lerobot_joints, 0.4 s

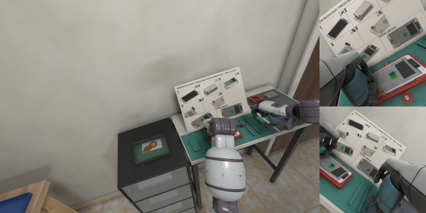R joints 52 60 -43 141 14 -90 72, 589 -257 87, 26 -8 -96, 94 -22 27, 22, tips 24 29 133, 25 88 135, 8 54 92. L joints 56 12 -35 109 18 -89 24, 716 -40 27, 3 -4 -100, -94 33 -4, 1, tips 24 -43 133, 27 -73 135, 9 -55 81. Torso joints 475. Camera 353 385 729, 72 -32 -61, -55 -81 -21
{"right_j1.pos": 52.0, "right_j2.pos": 60.1, "right_j3.pos": -42.5, "right_j4.pos": 140.5, "right_j5.pos": 14.2, "right_j6.pos": -90.1, "right_j7.pos": 71.9, "right_grip.pos": 19, "right_thumb_x.pos": 24.3, "right_thumb_y.pos": 28.6, "right_thumb_z.pos": 133.2, "right_index_x.pos": 25.0, "right_index_y.pos": 87.8, "right_index_z.pos": 134.8, "right_middle_x.pos": 8.4, "right_middle_y.pos": 54.2, "right_middle_z.pos": 92.5, "left_j1.pos": 55.7, "left_j2.pos": 12.3, "left_j3.pos": -35.4, "left_j4.pos": 108.5, "left_j5.pos": 17.7, "left_j6.pos": -88.6, "left_j7.pos": 23.8, "left_grip.pos": 1, "left_thumb_x.pos": 24.1, "left_thumb_y.pos": -42.5, "left_thumb_z.pos": 132.8, "left_index_x.pos": 26.9, "left_index_y.pos": -72.8, "left_index_z.pos": 135.0, "left_middle_x.pos": 8.9, "left_middle_y.pos": -55.2, "left_middle_z.pos": 80.5, "t1.pos": 474.9}

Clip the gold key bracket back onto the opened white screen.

{"right_j1.pos": 52.0, "right_j2.pos": 60.1, "right_j3.pos": -42.6, "right_j4.pos": 140.5, "right_j5.pos": 14.2, "right_j6.pos": -90.1, "right_j7.pos": 71.8, "right_grip.pos": 18, "right_thumb_x.pos": 24.5, "right_thumb_y.pos": 28.6, "right_thumb_z.pos": 133.2, "right_index_x.pos": 24.6, "right_index_y.pos": 87.8, "right_index_z.pos": 134.8, "right_middle_x.pos": 8.4, "right_middle_y.pos": 53.9, "right_middle_z.pos": 92.6, "left_j1.pos": 54.9, "left_j2.pos": 12.1, "left_j3.pos": -35.9, "left_j4.pos": 108.2, "left_j5.pos": 15.4, "left_j6.pos": -88.4, "left_j7.pos": 25.3, "left_grip.pos": 0, "left_thumb_x.pos": 24.8, "left_thumb_y.pos": -45.2, "left_thumb_z.pos": 131.3, "left_index_x.pos": 27.7, "left_index_y.pos": -70.5, "left_index_z.pos": 133.6, "left_middle_x.pos": 8.9, "left_middle_y.pos": -55.2, "left_middle_z.pos": 80.4, "t1.pos": 474.8}
